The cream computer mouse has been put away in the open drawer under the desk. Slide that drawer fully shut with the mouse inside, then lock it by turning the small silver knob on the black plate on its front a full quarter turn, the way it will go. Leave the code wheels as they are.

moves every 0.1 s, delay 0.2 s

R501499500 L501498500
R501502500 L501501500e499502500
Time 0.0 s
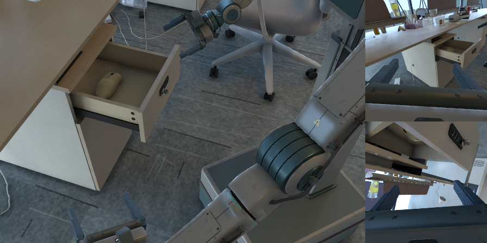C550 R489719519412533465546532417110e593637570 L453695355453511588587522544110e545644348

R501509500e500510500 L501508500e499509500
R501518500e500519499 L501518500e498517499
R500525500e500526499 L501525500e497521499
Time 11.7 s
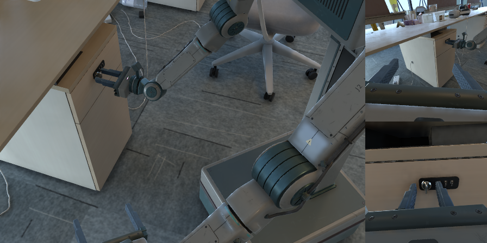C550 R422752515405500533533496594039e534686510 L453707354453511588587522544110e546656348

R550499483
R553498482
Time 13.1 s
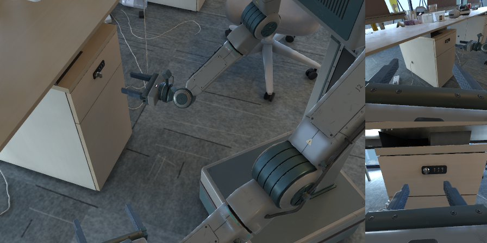C550 R448753506405499533533495594069e559688511 L453707354453511588587522544110e546656348

hold
hold
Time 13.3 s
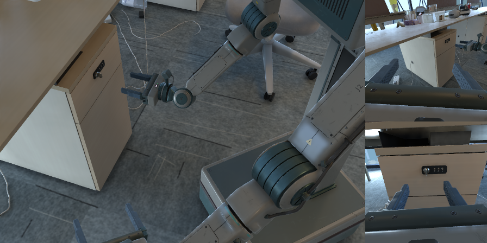C550 R448753506405499533533495594069e559688511 L453707354453511588587522544110e546656348

done
